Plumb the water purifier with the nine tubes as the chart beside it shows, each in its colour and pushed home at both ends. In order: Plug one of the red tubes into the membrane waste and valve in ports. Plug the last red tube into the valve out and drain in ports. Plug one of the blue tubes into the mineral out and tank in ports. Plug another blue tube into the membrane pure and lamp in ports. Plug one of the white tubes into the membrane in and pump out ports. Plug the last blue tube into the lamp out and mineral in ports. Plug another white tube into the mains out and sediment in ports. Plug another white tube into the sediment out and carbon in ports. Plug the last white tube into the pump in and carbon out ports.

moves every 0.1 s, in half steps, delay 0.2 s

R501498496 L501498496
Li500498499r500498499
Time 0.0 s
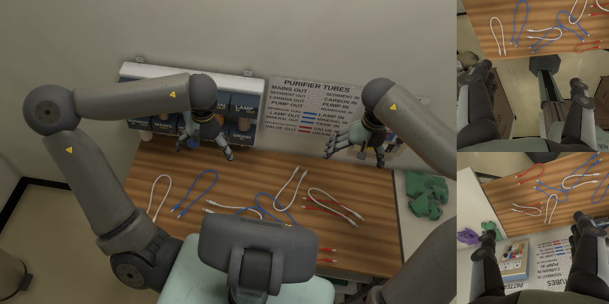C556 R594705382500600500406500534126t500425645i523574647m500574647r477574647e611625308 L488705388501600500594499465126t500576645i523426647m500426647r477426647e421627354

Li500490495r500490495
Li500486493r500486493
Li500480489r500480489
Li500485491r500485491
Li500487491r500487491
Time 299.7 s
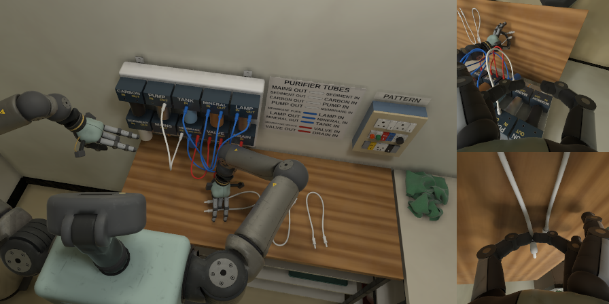C556 R494826405480597484526490404000t500490628i523583642m500507629r477577645e549716371 L409735410540591505409539511024t500522629i523397629m500480630r477398629e319674361

R594476442t500519486 L492516498487488495500
R594482442t500516489i500497501m500475481r500499501 L492518500487490495500
R590482443t500513492i500494502m500479486r500495502 L491518502487490493500
R586472442498504500500t500510494m500484490e560500417 L492518500485490493500
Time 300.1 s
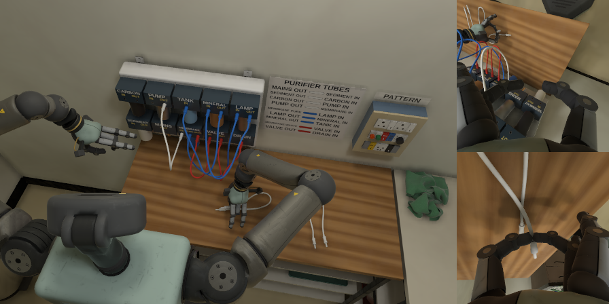C556 R512819394479597485526490404000t500490628i523578645m500507629r477577645e565709358 L407740410544590499410544499027t500523629i523397629m500478630r477398629e317677360

R577458443498510500500t500508496i500499501m500486492r500499501e556500410 L490518500485488495500
R548434455498520500500t500509495i500503499m500485491r500503499e541480423 L490518500487488495500
R515410468496530501500t500510494i500506498m500484490r500506498 L490516500487490493500
R490400480496536501500i500507497m500484489r500506497 L488518499487490493500
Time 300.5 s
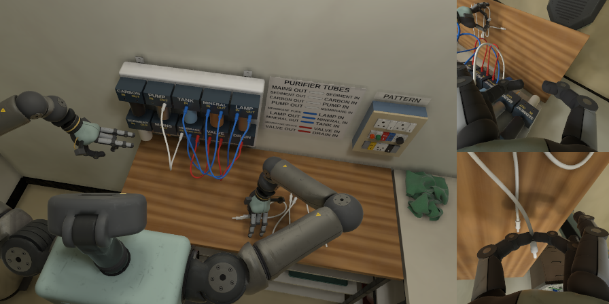C556 R530812382478597486520490403000t500490629i523574646m500507631r477575646e578708339 L405744410549587493413547487027t500523629i523397629m500478630r477398629e316682361

R479400485496538501500t500511493i500507497m500483488r500506497e510468461 L487520501487488493500
R476402489494536501500i500506497m500482488r500506497e506466473 L489518502487490493500
R476402489494536501500t500512492i500505497m500481487r500505497e503472474 L490518500487490495500e494526507
R474406488496536501500r500504498e503476476 L490518500487488495500
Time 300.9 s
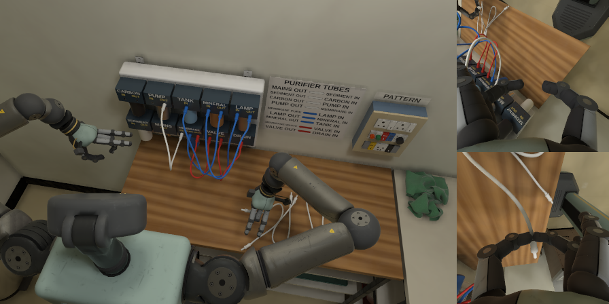C556 R528790378474596490493488401000t500490629i523582643m500507631r477581643e583701326 L403748411554583488417550475027t500523629i523397629m500478630r477398629e314686360

R471408492496536501500m500480486e502472482 L490518500485488493500
R464414497496538501500t500513491m500480485e495468495 L492516500485490493500
R455422501496538501500e489460504 L490518500487490495500
R447430507495536503500t500514491m500478484e486454509 L490520500487490495500
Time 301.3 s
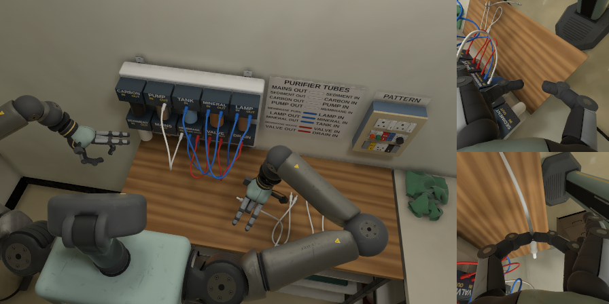C556 R522770377471596495466485407000t500490629i523586641m500507631r477586641e584696320 L401752411559579484422550462027t500523629i523397629m500478630r477398629e312691361

R442436512495536503500e484456517 L490518500487488493500
R440440512496536501500t500515490i500499501m500477483r500499501e480460526 L490518500487488493500
R438442514498538502500m500476482r500498501e478462528 L490518500487490493500
R436442513498538502500 L490518500487490493500
